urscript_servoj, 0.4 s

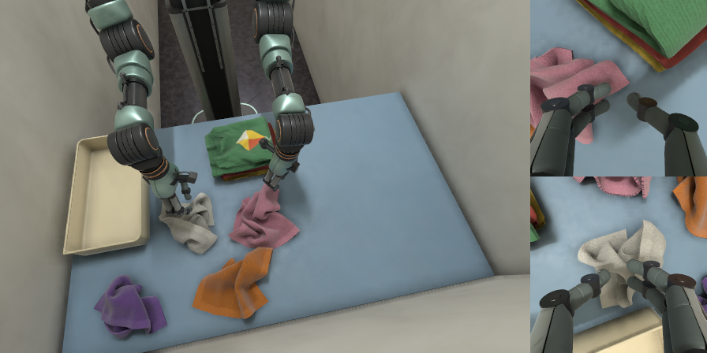R joints 25 -10 75 -3 -86 18, 601 -133 112, 23 12 -97, 95 -26 19, 19, tips 0 -18 145, 12 18 147, -12 18 147. L joints 28 -9 64 -2 -87 -52, 576 135 68, 6 -11 -99, -56 82 -13, 19, tips 0 19 145, 12 -17 146, -12 -18 147. Torso joints 801. Base. Camera 852 31 760, -39 9 -92, 22 97 0
servoj([0.4311, -0.1776, 1.3033, -0.0525, -1.5004, 0.3068]) # right
rq_move(217) # right
set_thumb([0.000, -0.018, 0.145]) # right
set_index([0.012, 0.018, 0.147]) # right
set_middle([-0.012, 0.018, 0.147]) # right
servoj([0.4810, -0.1573, 1.1108, -0.0301, -1.5241, -0.9050]) # left
rq_move(217) # left
set_thumb([0.000, 0.019, 0.145]) # left
set_index([0.012, -0.017, 0.146]) # left
set_middle([-0.012, -0.018, 0.147]) # left
set_torso([0.801])
set_base([0.000, 0.000, 0.0000])

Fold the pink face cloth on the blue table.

servoj([0.4446, -0.1807, 1.2723, -0.0698, -1.4912, 0.3613]) # right
rq_move(216) # right
set_thumb([0.000, -0.019, 0.146]) # right
servoj([0.4754, -0.1576, 1.1000, -0.0398, -1.5079, -0.9493]) # left
rq_move(216) # left
set_middle([-0.012, -0.018, 0.146]) # left
set_base([0.000, 0.000, -0.0002])
